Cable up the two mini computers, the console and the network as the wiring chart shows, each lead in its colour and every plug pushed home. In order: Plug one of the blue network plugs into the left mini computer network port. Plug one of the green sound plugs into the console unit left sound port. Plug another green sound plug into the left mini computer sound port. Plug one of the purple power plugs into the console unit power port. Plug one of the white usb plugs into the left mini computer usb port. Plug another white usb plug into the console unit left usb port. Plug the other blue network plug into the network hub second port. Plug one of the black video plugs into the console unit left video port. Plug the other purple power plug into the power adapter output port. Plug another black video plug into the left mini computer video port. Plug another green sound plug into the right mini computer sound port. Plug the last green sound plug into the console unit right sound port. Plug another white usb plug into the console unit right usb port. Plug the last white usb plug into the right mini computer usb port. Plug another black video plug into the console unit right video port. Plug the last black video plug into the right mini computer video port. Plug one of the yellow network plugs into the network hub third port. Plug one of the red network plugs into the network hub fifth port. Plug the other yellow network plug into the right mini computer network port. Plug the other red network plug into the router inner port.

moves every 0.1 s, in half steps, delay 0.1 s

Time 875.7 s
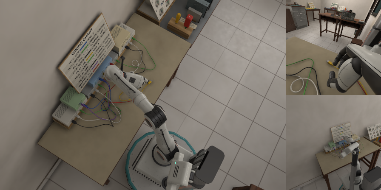C571 R522975443519589541590500456011t524544655i525590656m509562605r486557594l469556584e541889352

R548532482499538499500
R548536482500538500500
R541540486500532500500
R529540489497524500500
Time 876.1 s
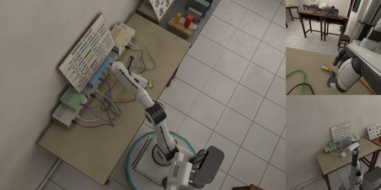C571 R532982439530589534574500433011t524544655i525590656m509562605r486557594l469556584e541891357

R515524492
R506506497500502500500
R500498497
hold
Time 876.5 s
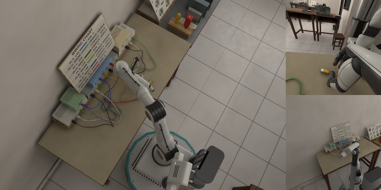C571 R537988438534589529566500425011t524544655i525590656m509562605r486557594l469556585e541893360

R503502500
R515514514500502500500
R523530525
R519538521500502500500
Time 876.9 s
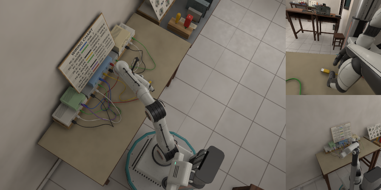C571 R538989439534589529566500425011t524544655i525590656m509562605r486557594l469556585e541894361

R510536510
R503520503
R501506499
Rt500499500
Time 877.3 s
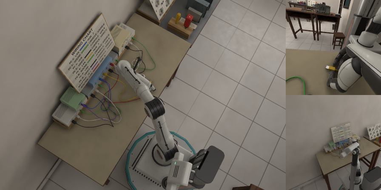C571 R540996442535589529565499424010t524544654i525590656m509562605r486557594l469556585e540897365

hold
R501502499t500502500i500498500
Rt500504501i500496501
R501502499
Rt499503500i500495500
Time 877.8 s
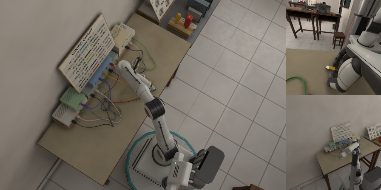C571 R540996442534589529565500424008t525545654i525588656m509562605r486557594l469556585e541896365

R501504499t499503500i500495500
Ri500495500
Rt499503500i500495500
Rt499503500i500495500
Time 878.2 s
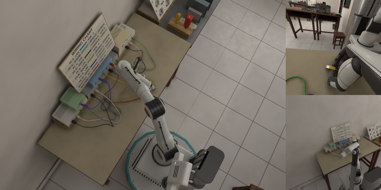C571 R540996442534589529565500424003t525548654i525583657m509562605r486557594l469556585e541896365

Rt499500500i500499500
Rt500504498i501495498m500500498r500500497l501500498
Rt500508497i501492496m500499495r500500496l501501496
Rt500509497i501491496r500500496
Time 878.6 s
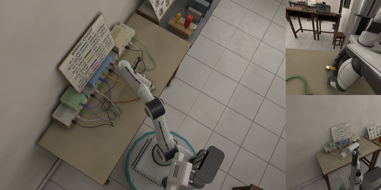C571 R540996442534589529565500424001t525548654i526581657m509562605r486557593l470556584e541896365

Rt500509497m500500495r500500496l501501496
Rm500500495r500500496l501501497
Rm500500496r500500496l500501497
Rt500509497m500500496r499501496l500500497
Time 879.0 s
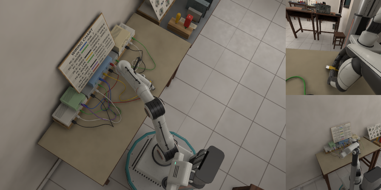C571 R540996442534589529565500424000t525549654i526579656m509561598r486557588l470557579e541896365

Rm500500496r499501496l500501497
R501500496m500500496r500501496l500501497
Rm500501496r500501497l500501497
hold
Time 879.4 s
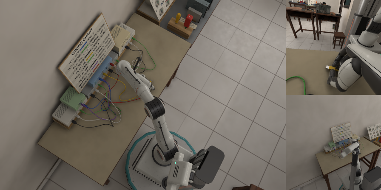C571 R540996442534589529565500424000t525549654i526579656m510561593r486558583l469559575e541896365

Rm500502498r499502498
R501498499t501511496i502490495
R501480501500498500500t501515494i503487493r500502499
R502458507500494500500t501513495i503488494r500502499l500500499
